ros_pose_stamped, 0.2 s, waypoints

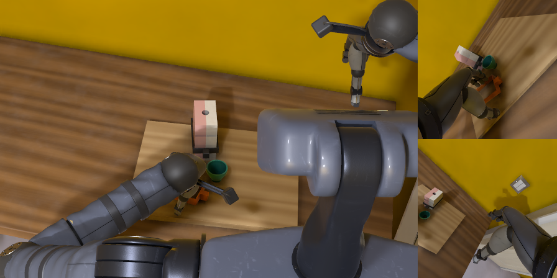R 552 -104 1167, 0 0 -100, 100 -1 0, 96, tips 15 -12 123, 21 106 124, 4 106 125, -13 107 122, -28 104 102. L 536 188 841, 9 19 -98, -96 29 -4, 76, tips 17 -2 124, 20 -93 125, 4 -91 125, -12 -90 122, -33 -114 95. Base. Camera -407 141 1961, 70 0 -71, 4 -100 4
right_pose: {position: {x: 0.5521, y: -0.1036, z: 1.1667}, orientation: {x: 0.710, y: 0.705, z: 0.000, w: 0.002}}
right_gripper: {position: 0.0960}
right_thumb: {thumb_x: 0.0149, thumb_y: -0.0121, thumb_z: 0.1231}
right_index: {index_x: 0.0211, index_y: 0.1056, index_z: 0.1242}
right_middle: {middle_x: 0.0039, middle_y: 0.1063, middle_z: 0.1253}
right_ring: {ring_x: -0.0126, ring_y: 0.1067, ring_z: 0.1216}
right_little: {little_x: -0.0282, little_y: 0.1044, little_z: 0.1022}
left_pose: {position: {x: 0.5358, y: 0.1878, z: 0.8414}, orientation: {x: -0.595, y: 0.797, z: 0.047, w: 0.094}}
left_gripper: {position: 0.0756}
left_thumb: {thumb_x: 0.0165, thumb_y: -0.0018, thumb_z: 0.1242}
left_index: {index_x: 0.0199, index_y: -0.0935, index_z: 0.1248}
left_middle: {middle_x: 0.0041, middle_y: -0.0913, middle_z: 0.1249}
left_ring: {ring_x: -0.0123, ring_y: -0.0902, ring_z: 0.1218}
left_little: {little_x: -0.0328, little_y: -0.1139, little_z: 0.0954}
base: {forward: 0.0000, left: 0.0000, turn_left: 0.000}

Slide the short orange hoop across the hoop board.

right_pose: {position: {x: 0.5545, y: -0.1032, z: 1.1657}, orientation: {x: 0.710, y: 0.705, z: 0.000, w: 0.001}}
left_pose: {position: {x: 0.5343, y: 0.1888, z: 0.8318}, orientation: {x: -0.594, y: 0.798, z: 0.060, w: 0.084}}
left_thumb: {thumb_x: 0.0164, thumb_y: -0.0019, thumb_z: 0.1242}
left_index: {index_x: 0.0245, index_y: -0.0883, index_z: 0.1269}
left_middle: {middle_x: 0.0057, middle_y: -0.0960, middle_z: 0.1259}
left_ring: {ring_x: -0.0124, ring_y: -0.0900, ring_z: 0.1218}
left_little: {little_x: -0.0329, little_y: -0.1158, little_z: 0.0941}
